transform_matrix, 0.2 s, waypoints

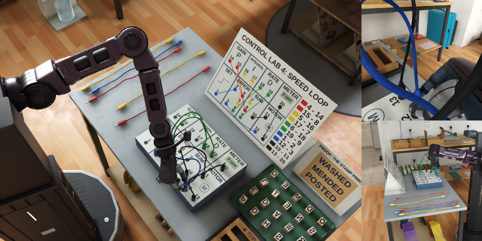R -292 -482 89, -43 -42 -80, -74 68 4, 1, tips 13 31 104, 13 51 106, 6 37 55, -8 35 49, -18 34 45. Base. Camera -690 -292 1170, 49 -21 -85, -39 -92 1
matrix: -0.521 -0.736 -0.432 -0.292 -0.606 0.675 -0.420 -0.482 0.601 0.043 -0.798 0.089; gripper: 0.001; thumb: 0.013 0.031 0.104; index: 0.013 0.051 0.106; middle: 0.006 0.037 0.055; ring: -0.008 0.035 0.049; little: -0.018 0.034 0.045
base: 0.000 0.000 0.000

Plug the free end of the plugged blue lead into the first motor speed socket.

matrix: -0.520 -0.736 -0.433 -0.292 -0.606 0.675 -0.420 -0.482 0.602 0.044 -0.798 0.085; gripper: 0.000; thumb: 0.014 0.037 0.102; index: 0.014 0.044 0.104; little: -0.017 0.034 0.045
